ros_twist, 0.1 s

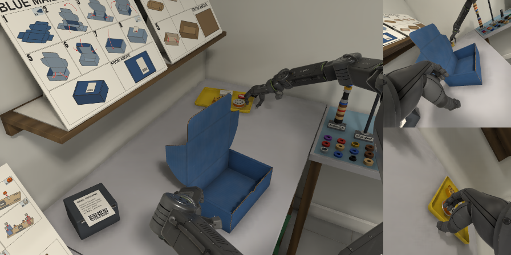R 483 -681 800, 20 -17 -96, 98 0 21, 34, tips 13 16 104, 20 62 105, 5 63 105, -8 34 56, -17 33 50. L 505 132 911, -11 -29 -95, -23 94 -26, 60, tips 13 -3 104, 18 -75 105, 3 -76 105, -11 -77 102, -23 -78 91. Base. Camera 359 652 1507, 25 -80 -54, -95 -30 0

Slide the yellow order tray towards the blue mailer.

right_twist: {linear: {x: 0.006, y: 0.003, z: -0.037}, angular: {x: 0.00, y: 0.00, z: 0.00}}
right_gripper: {position: 0.027}
right_thumb: {thumb_x: 0.001, thumb_y: 0.011, thumb_z: 0.000}
right_index: {index_x: 0.000, index_y: -0.015, index_z: 0.000}
right_middle: {middle_x: 0.000, middle_y: -0.019, middle_z: 0.000}
right_ring: {ring_x: 0.000, ring_y: 0.000, ring_z: 0.000}
right_little: {little_x: 0.000, little_y: 0.000, little_z: 0.000}
left_twist: {linear: {x: 0.000, y: 0.000, z: 0.000}, angular: {x: 0.00, y: 0.00, z: 0.00}}
left_gripper: {position: 0.060}
left_thumb: {thumb_x: 0.000, thumb_y: 0.000, thumb_z: 0.000}
left_index: {index_x: 0.000, index_y: 0.000, index_z: 0.000}
left_middle: {middle_x: 0.000, middle_y: 0.000, middle_z: 0.000}
left_ring: {ring_x: 0.000, ring_y: 0.000, ring_z: 0.000}
left_little: {little_x: 0.000, little_y: 0.000, little_z: 0.000}
cmd_vel: {linear: {x: 0.000, y: 0.000}, angular: {z: 0.00}}
